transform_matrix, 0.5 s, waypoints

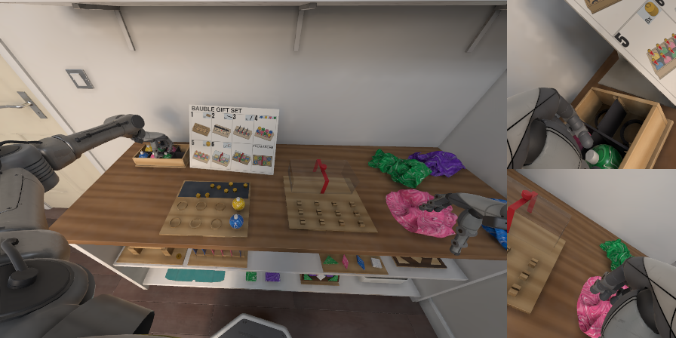R 478 -400 959, 0 0 -100, 100 0 0, 104, tips 9 -10 133, 25 112 135, 6 113 135, -11 113 131. L 693 616 855, 2 -4 -100, -96 29 -3, 13, tips 16 -30 122, 18 -71 124, 7 -47 74, -11 -44 66. Base. Head 14 42. Camera 136 21 1372, 72 18 -67, 24 -97 0
right matrix: 0.000 1.000 -0.003 0.478 1.000 0.000 -0.002 -0.400 -0.002 -0.003 -1.000 0.959; gripper: 0.104; thumb: 0.009 -0.010 0.133; index: 0.025 0.112 0.135; middle: 0.006 0.113 0.135; ring: -0.011 0.113 0.131
left matrix: -0.292 -0.956 0.020 0.693 -0.956 0.292 -0.035 0.616 0.028 -0.030 -0.999 0.855; gripper: 0.013; thumb: 0.016 -0.030 0.122; index: 0.018 -0.071 0.124; middle: 0.007 -0.047 0.074; ring: -0.011 -0.044 0.066
base: 0.000 0.000 0.000
head: 0.244 0.733

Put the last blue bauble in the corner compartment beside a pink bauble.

left matrix: -0.515 -0.857 0.011 0.666 -0.857 0.514 -0.042 0.568 0.030 -0.031 -0.999 0.896; gripper: 0.012; thumb: 0.017 -0.030 0.122; index: 0.017 -0.071 0.124; middle: 0.007 -0.047 0.080; ring: -0.011 -0.043 0.071
